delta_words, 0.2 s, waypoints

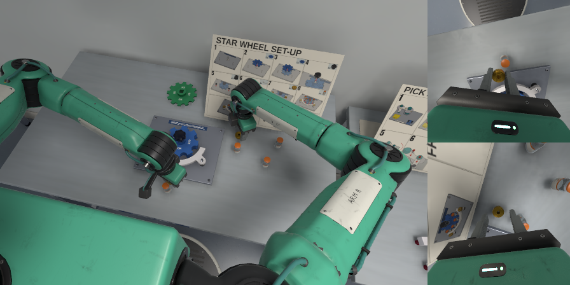R 100 783 469, 1 100 0, 35 0 -94, 50. L -128 742 268, 0 100 0, -84 0 54, 27. Base. Camera 825, 1 88 47, 100 -1 0

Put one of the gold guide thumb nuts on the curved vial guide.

R right 0 L left 24 away 35 ccw 23 close 27 B500500500
